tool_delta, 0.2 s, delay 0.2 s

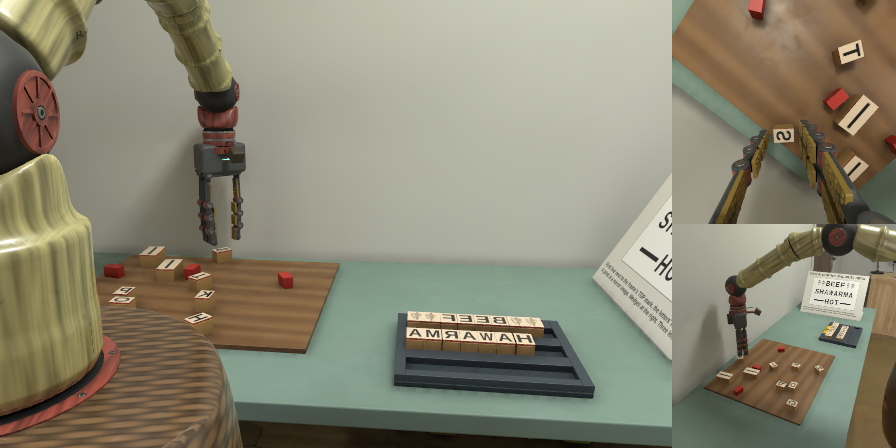R -229 311 1169, 0 100 -1, -81 -1 -59, 44. Base. Camera 386, 0 25 97, 100 0 0

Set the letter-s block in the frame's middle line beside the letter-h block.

R500499521500500499500 B500500500
